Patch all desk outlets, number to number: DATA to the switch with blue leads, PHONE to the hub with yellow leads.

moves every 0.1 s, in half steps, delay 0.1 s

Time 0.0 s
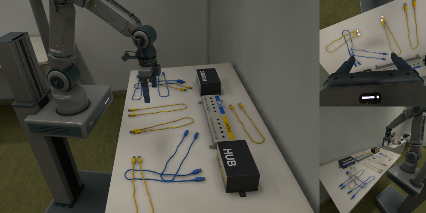C532 R482637488500600501520499598110e410537519

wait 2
R500498500e496506501
Re494512502
Re491516502
Re490520503
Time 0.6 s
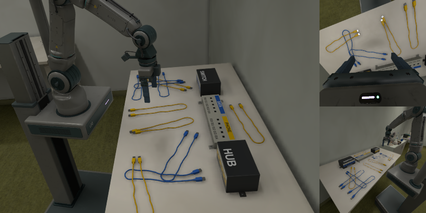C532 R482637488500600501520499598110e409538519

Re487526503
Re487532503
Re485534504
Re485536504
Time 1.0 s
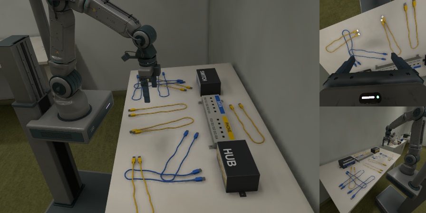C532 R482637488500600501520499598110e407544520

Re487538503
Re487538503
Re490538503
Re490538503
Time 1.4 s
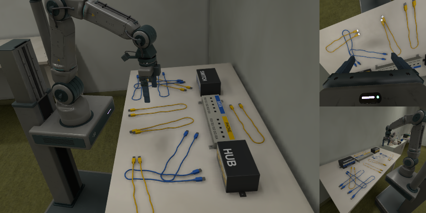C532 R482637488500600501520499598110e404552520

Re490538503
Re491538502
Re494532502
R499502498e496526501
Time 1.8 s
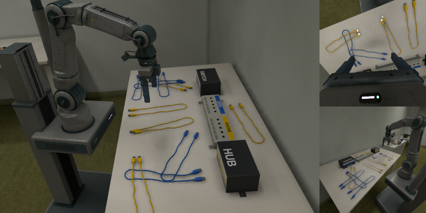C532 R482637488500600501520499598110e402560521

Re497520500
hold
Re498510501
hold
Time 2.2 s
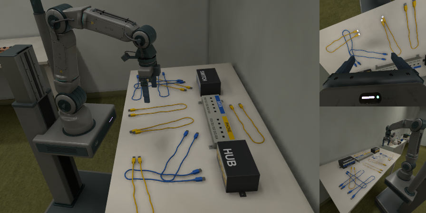C532 R482637488500600501520499598110e401564521

hold
hold
hold
R520530509499482496460
R541558518498462488460
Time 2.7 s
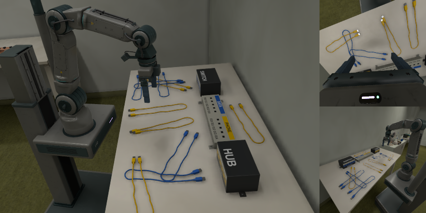C532 R482637488500600501520499598110e401565521

R553574523500448484460
R552574525502442480460
R550572523503438479460
R549570522505436481500
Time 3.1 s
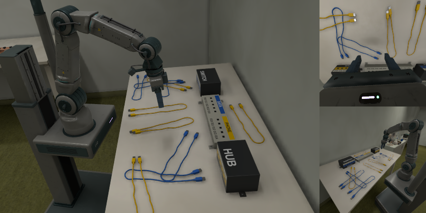C532 R492651493511599503485499599070e406566520

R549568522507436481500
R548568520510436481500
R548570520512436483500
R549574522514438486500
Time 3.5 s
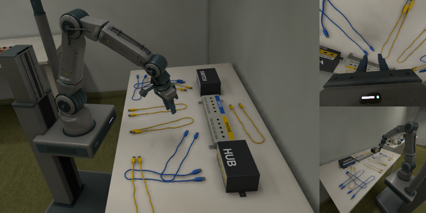C532 R502666498521597516441499581030e416570515

R546578521514442489500
R544578518512450490500
R534564516508468494500
R523544512505486496500
